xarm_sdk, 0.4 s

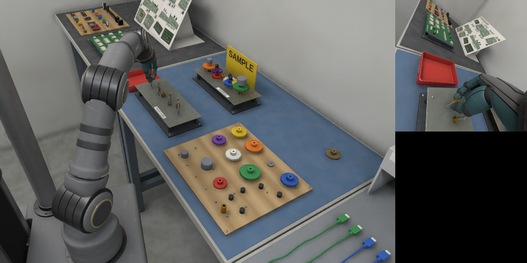R 284 513 75, 0 0 -100, 50 87 0, 6, tips 13 30 105, 20 48 105, 5 49 105. Base. Camera 179 -505 669, 20 74 -64, 97 -25 1
arm.set_servo_cartesian([284.2, 513.0, 74.9, -179.9, 0.0, 150.3])
arm.set_gripper_position(60)
arm.move_thumb(12.6, 30.1, 104.7)
arm.move_index(19.8, 47.9, 105.2)
arm.move_middle(5.0, 48.9, 105.0)
base.move(0.0, 0.0, 0.0)

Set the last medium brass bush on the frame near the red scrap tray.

arm.set_servo_cartesian([284.6, 513.5, 63.6, -179.9, 0.0, 150.3])
arm.set_gripper_position(0)
arm.move_thumb(13.6, 36.6, 102.7)
arm.move_index(18.9, 44.3, 104.2)
arm.move_middle(5.0, 47.0, 104.0)
base.move(0.0, -0.2, 0.0)
